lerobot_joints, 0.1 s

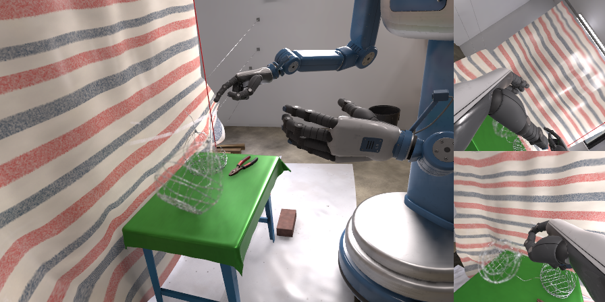R joints -26 24 8 126 0 -37 65, 589 -395 348, 59 28 -76, 73 -59 34, 0, tips 47 110 134, 41 156 172, 7 57 91, -14 54 83, -31 53 77. L joints 7 47 -38 105 0 25 132, 605 104 472, -2 -99 15, -100 1 -9, 136, tips 21 15 175, 30 -148 177, 6 -149 178, -18 -150 173, -40 -147 146. Torso joints 452. Camera 1090 710 741, -33 -84 -43, -90 41 -12
{"right_j1.pos": -25.9, "right_j2.pos": 24.4, "right_j3.pos": 8.2, "right_j4.pos": 126.3, "right_j5.pos": 0.3, "right_j6.pos": -37.4, "right_j7.pos": 64.5, "right_grip.pos": 0, "right_thumb_x.pos": 46.8, "right_thumb_y.pos": 110.5, "right_thumb_z.pos": 133.8, "right_index_x.pos": 40.6, "right_index_y.pos": 155.7, "right_index_z.pos": 172.2, "right_middle_x.pos": 7.4, "right_middle_y.pos": 57.1, "right_middle_z.pos": 90.9, "right_ring_x.pos": -13.8, "right_ring_y.pos": 53.5, "right_ring_z.pos": 83.4, "right_little_x.pos": -31.1, "right_little_y.pos": 53.4, "right_little_z.pos": 77.2, "left_j1.pos": 6.6, "left_j2.pos": 46.9, "left_j3.pos": -37.9, "left_j4.pos": 105.4, "left_j5.pos": 0.2, "left_j6.pos": 25.2, "left_j7.pos": 131.7, "left_grip.pos": 100, "left_thumb_x.pos": 21.3, "left_thumb_y.pos": 15.4, "left_thumb_z.pos": 175.3, "left_index_x.pos": 29.9, "left_index_y.pos": -148.4, "left_index_z.pos": 177.0, "left_middle_x.pos": 5.6, "left_middle_y.pos": -149.0, "left_middle_z.pos": 177.9, "left_ring_x.pos": -17.8, "left_ring_y.pos": -149.9, "left_ring_z.pos": 172.6, "left_little_x.pos": -39.9, "left_little_y.pos": -147.0, "left_little_z.pos": 145.9, "t1.pos": 451.7}

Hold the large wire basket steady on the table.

{"right_j1.pos": -25.6, "right_j2.pos": 22.2, "right_j3.pos": 8.2, "right_j4.pos": 125.8, "right_j5.pos": -0.4, "right_j6.pos": -36.0, "right_j7.pos": 67.6, "right_grip.pos": 0, "right_thumb_x.pos": 46.8, "right_thumb_y.pos": 110.4, "right_thumb_z.pos": 133.8, "right_index_x.pos": 40.6, "right_index_y.pos": 155.7, "right_index_z.pos": 172.2, "right_middle_x.pos": 7.4, "right_middle_y.pos": 57.1, "right_middle_z.pos": 90.8, "right_ring_x.pos": -13.8, "right_ring_y.pos": 53.6, "right_ring_z.pos": 83.4, "right_little_x.pos": -31.0, "right_little_y.pos": 53.6, "right_little_z.pos": 77.0, "left_j1.pos": 6.6, "left_j2.pos": 46.9, "left_j3.pos": -37.9, "left_j4.pos": 105.4, "left_j5.pos": 0.2, "left_j6.pos": 25.2, "left_j7.pos": 131.7, "left_grip.pos": 100, "left_thumb_x.pos": 21.3, "left_thumb_y.pos": 15.4, "left_thumb_z.pos": 175.3, "left_index_x.pos": 29.9, "left_index_y.pos": -148.4, "left_index_z.pos": 177.0, "left_middle_x.pos": 5.6, "left_middle_y.pos": -149.0, "left_middle_z.pos": 177.9, "left_ring_x.pos": -17.8, "left_ring_y.pos": -149.9, "left_ring_z.pos": 172.6, "left_little_x.pos": -39.9, "left_little_y.pos": -147.0, "left_little_z.pos": 145.9, "t1.pos": 451.7}
